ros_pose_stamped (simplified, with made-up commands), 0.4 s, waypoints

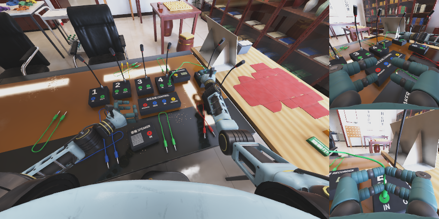R 776 -253 107, 100 -1 -10, -1 -100 4, 0, tips 19 -6 110, 19 7 110, -19 8 108, -19 -7 108. L 423 160 164, 85 -51 -17, -52 -86 0, 24, tips 19 20 109, 19 -20 109, -19 -20 109, -19 20 109. Base. Head 2 56. Camera 119 5 581, 57 2 -82, 3 -100 0
right_pose: {position: {x: 0.7762, y: -0.2532, z: 0.1065}, orientation: {x: 0.741, y: 0.011, z: 0.672, w: 0.019}}
right_gripper: {position: 0.0000}
right_thumb: {thumb_x: 0.0186, thumb_y: -0.0059, thumb_z: 0.1095}
right_index: {index_x: 0.0186, index_y: 0.0073, index_z: 0.1100}
right_middle: {middle_x: -0.0186, middle_y: 0.0078, middle_z: 0.1082}
right_ring: {ring_x: -0.0186, ring_y: -0.0073, ring_z: 0.1082}
left_pose: {position: {x: 0.4233, y: 0.1596, z: 0.1644}, orientation: {x: 0.735, y: -0.206, z: 0.623, w: 0.171}}
left_gripper: {position: 0.0240}
left_thumb: {thumb_x: 0.0186, thumb_y: 0.0202, thumb_z: 0.1093}
left_index: {index_x: 0.0186, index_y: -0.0200, index_z: 0.1090}
left_middle: {middle_x: -0.0186, middle_y: -0.0203, middle_z: 0.1089}
left_ring: {ring_x: -0.0186, ring_y: 0.0203, ring_z: 0.1093}
base: {forward: 0.0000, left: 0.0000, turn_left: 0.000}
head: {pan: 0.035, tilt: 0.971}

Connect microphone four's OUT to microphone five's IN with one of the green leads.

right_pose: {position: {x: 0.7743, y: -0.2538, z: 0.0954}, orientation: {x: 0.743, y: 0.010, z: 0.669, w: 0.020}}
right_thumb: {thumb_x: 0.0186, thumb_y: -0.0028, thumb_z: 0.1073}
right_index: {index_x: 0.0186, index_y: 0.0022, index_z: 0.1065}
right_middle: {middle_x: -0.0186, middle_y: 0.0049, middle_z: 0.1067}
right_ring: {ring_x: -0.0186, ring_y: -0.0041, ring_z: 0.1067}
left_pose: {position: {x: 0.4245, y: 0.1587, z: 0.1647}, orientation: {x: 0.736, y: -0.206, z: 0.622, w: 0.171}}
left_gripper: {position: 0.0244}
left_thumb: {thumb_x: 0.0186, thumb_y: 0.0197, thumb_z: 0.1094}
left_index: {index_x: 0.0186, index_y: -0.0193, index_z: 0.1096}
left_middle: {middle_x: -0.0186, middle_y: -0.0197, middle_z: 0.1097}
left_ring: {ring_x: -0.0186, ring_y: 0.0206, ring_z: 0.1093}
base: {forward: 0.0001, left: 0.0000, turn_left: 0.000}
